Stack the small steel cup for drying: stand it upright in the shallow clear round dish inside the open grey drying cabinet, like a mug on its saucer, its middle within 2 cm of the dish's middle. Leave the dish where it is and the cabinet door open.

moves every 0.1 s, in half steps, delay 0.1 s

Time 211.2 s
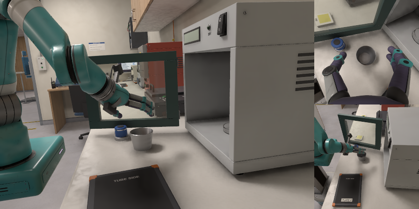C512 R485539396542560568589484458089t500448622i510552623m490552623e416463383

R507528503522544512500
R504520502515532509500
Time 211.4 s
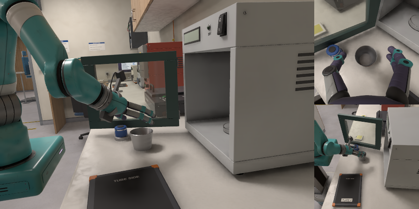C512 R486542396552557564580494440089t500448622i510552623m490552623e416463382

R503512501508520504500
R503504501503508501500
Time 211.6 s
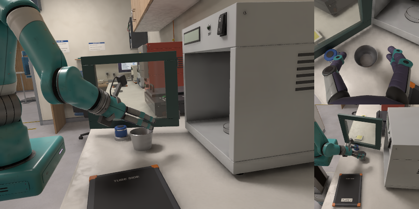C512 R487544396557555561573499432089t500448622i510552623m490552623e416463382

hold
R500500500500500500500
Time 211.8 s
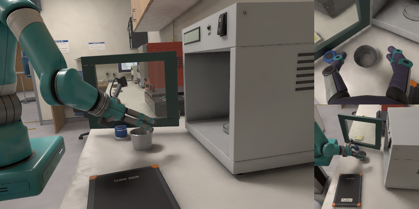C512 R487544396558554560572500431089t500448622i510552623m490552623e416463382

Rt500501500i500499500m500499500
R502508503t500502500
R505524508t500507501i500495501m500495501
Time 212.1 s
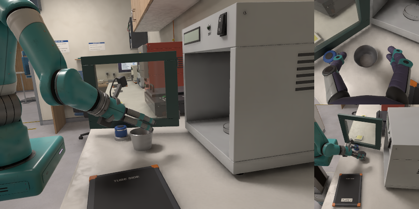C512 R487545397558554560572500430088t500448622i510551623m490551623e416463382

R507536510t500504500i500496500m500496500
R504540507t500504500i500495500m500495500
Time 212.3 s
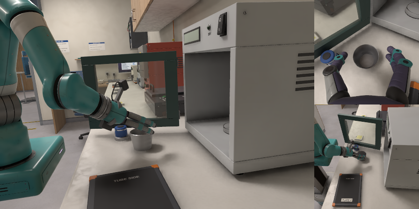C512 R487548398558555560572500431083t500452622i510549623m490549623e418464382

R502536503t500508500i500489500m500489500
R501526502t500508500i500489500m500489500
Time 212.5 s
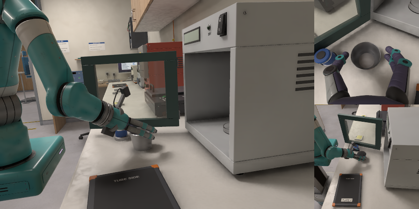C512 R488552398558554560572500431078t500454622i510546623m490546623e421466381

R501516502t500507500i500490500m500490500
Rt500506500i500496500m500496500
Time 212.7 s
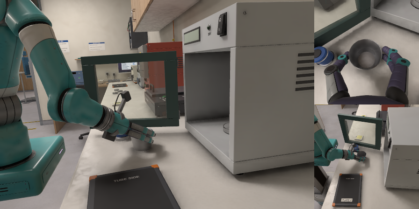C512 R488555398558554560572500431064t500459622i510538623m490538623e424468380

Rt500497500
Rt500504500i500493499m500494499
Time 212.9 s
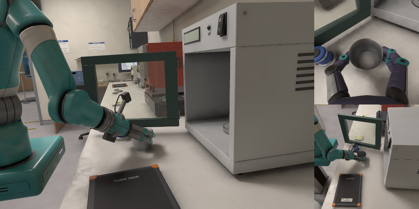C512 R488555398558554560572500431061t500461622i510537623m490536623e424468380

Rt500511500i500488499m500489499
Rt500515499i500487499m500488499
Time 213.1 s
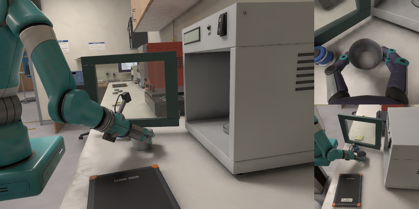C512 R488555398558555560572500431059t500461622i510535623m490533623e424468380

Rt500518498i500484498m500486498
Rt500519497i500483498m500486498
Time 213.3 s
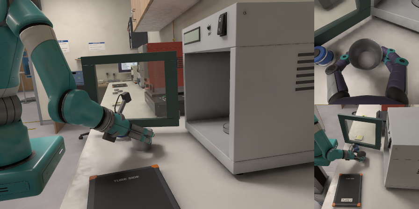C512 R488555398558555560572500431057t500462623i510534623m490532623e424468380

Rm500486498
hold
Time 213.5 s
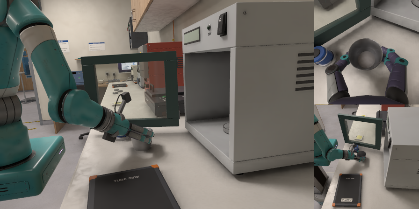C512 R488555398558555560572500431056t500462622i510534623m490532623e424468380

R502494499i500483497
R504472499
R516448499500502500500
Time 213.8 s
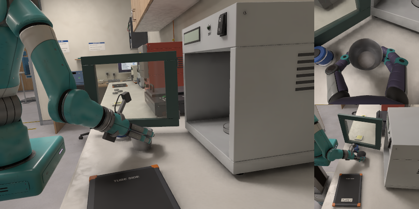C512 R488555398558555560572500431056t500462622i510534623m490532623e424468380

R542434499500508500500
R570434497500514500500
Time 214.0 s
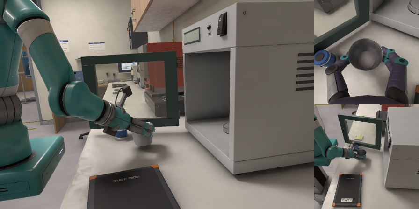C512 R490549398559555560572500430056t500462622i510534623m490532623e421466382

R590452498500516500500
R602472498502518499500
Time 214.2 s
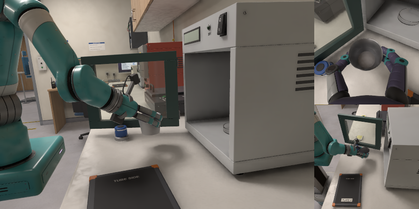C512 R497542398561555557568500427056t500462622i510534623m490532623e420464384

R608488496502520499500
R609496495499522498500
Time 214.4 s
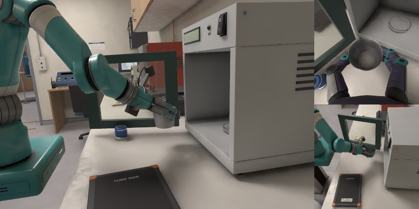C512 R508539397565555553563500423056t500462622i510534623m490532623e423466385

R609500495499522498500
R609502495502522499500
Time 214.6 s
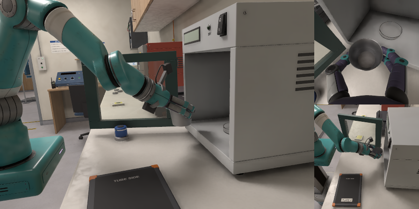C512 R520538397569555548557500418056t500462622i510534623m490532623e429470386

R609504495502520499500
R605504496499520498500
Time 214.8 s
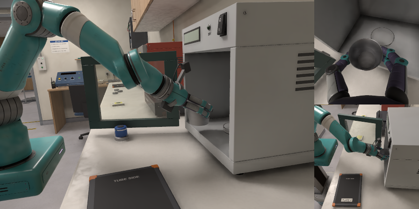C512 R532538396572555543551501414056t500462622i510534623m490532623e436475386

R596504497499518498500
R580502498499516498500
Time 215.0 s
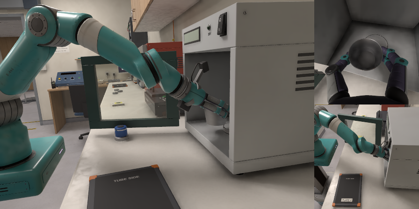C512 R544538395575555537544501410056t500462622i510534623m490532623e442481387

R557502496499512498500
R537502497499508498500
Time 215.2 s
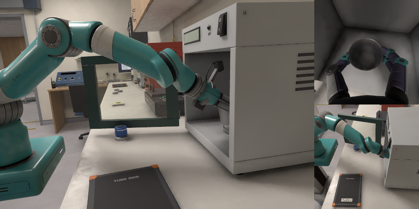C512 R553539395577555533539500408056t500462622i510534623m490532623e447488387

R521502498
hold
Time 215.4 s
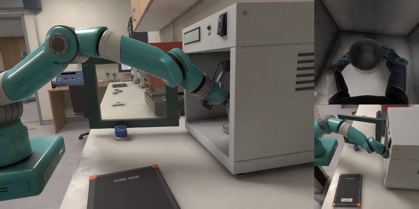C512 R557539395578555531537500407056t500462622i510534623m490532623e450492388

hold
hold
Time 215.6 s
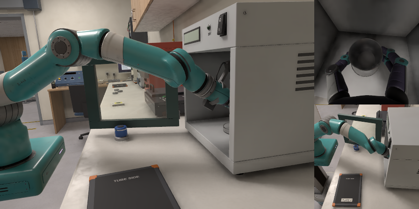C512 R558539395578555530536500407056t500462622i510534623m490532623e451493388

R501510502
R504520502
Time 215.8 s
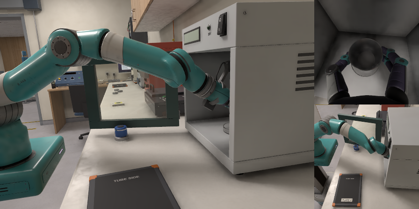C512 R558539395578555530536500407056t500462622i510534623m490532623e451493388

R504522502
R501520502
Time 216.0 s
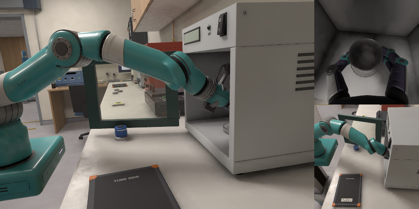C512 R558541395578555530536500407056t500462622i510534623m490532623e451494388

R498514501
R500508500
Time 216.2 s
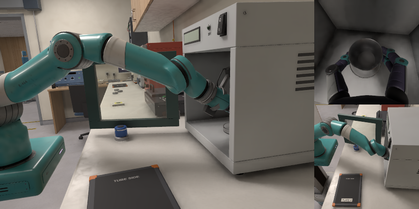C512 R559543395578555530536500407056t500462622i510534623m490532623e452495388

hold
hold
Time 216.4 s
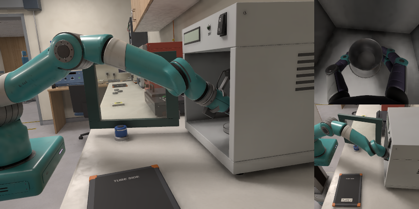C512 R559544395578555530536499407056t500462622i510534623m490532623e452495388

hold
Rt500509499i500491499m500492499
Rt500499500i500500501m500499500
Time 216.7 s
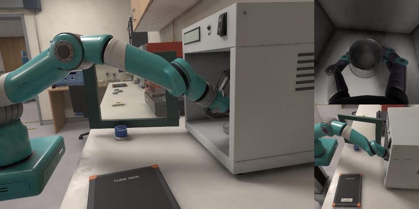C512 R559544395578555530536500407057t500462622i510534623m490532623e452495388

Rt500499500i500502500m500502500
Rt500498500i500503500m500503500
Rt500497500i500504500m500504500
Rt500496500i500505500m500507500
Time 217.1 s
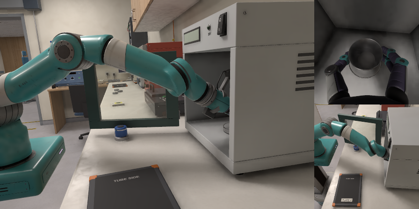C512 R559544395578555530536500407061t500460622i510536624m490534623e452495388

Rt500498500
Rt500501500
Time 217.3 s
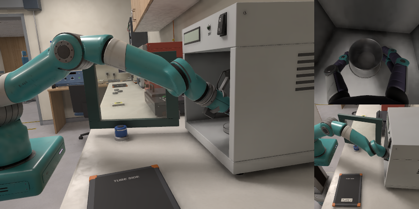C512 R559544395578555530536500407066t500458622i510539624m490537623e452495388

R488496496t500495500i500507500m500508500
R466490489t500490500i500511500m500511500
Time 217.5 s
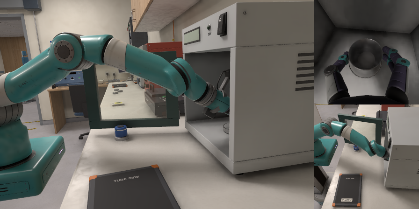C512 R559544395578555530536500407069t500457622i510541624m490540623e452495388

R441482479t500491500
R416476471i500505499
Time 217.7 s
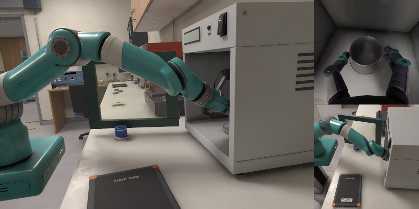C512 R555543394578554530536500407079t500453622i510546624m490546623e450491388

R403476468
R398478472501500502500
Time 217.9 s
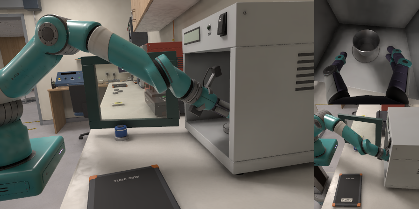C512 R547541391579554530536499407088t500448622i510551624m490550623e443483387

R405484476
R423488481
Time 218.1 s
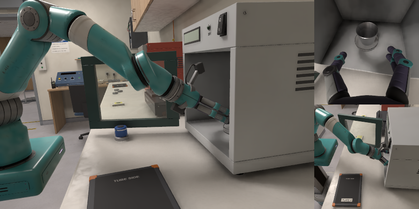C512 R536538388579554530536500407088t500448622i510551623m490551623e436475386

R449494488
R478498495
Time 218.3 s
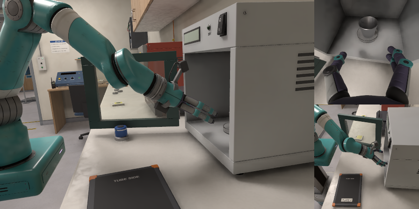C512 R527537386579554530536500407089t500448622i510551623m490551623e429470385

hold
hold
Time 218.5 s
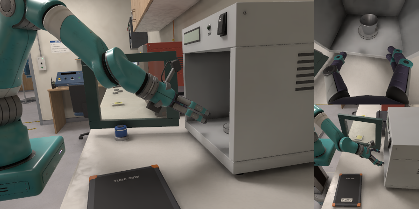C512 R524536385578554530536500407089t500448622i510551623m490551623e427469385

hold
hold
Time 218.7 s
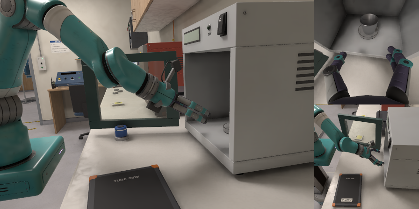C512 R524536385578554530536500407089t500448622i510551623m490551623e427469385

hold
hold
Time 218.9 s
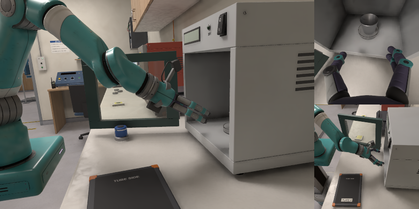C512 R524536385578555530536500407089t500448622i510551623m490551623e427469385

hold
hold
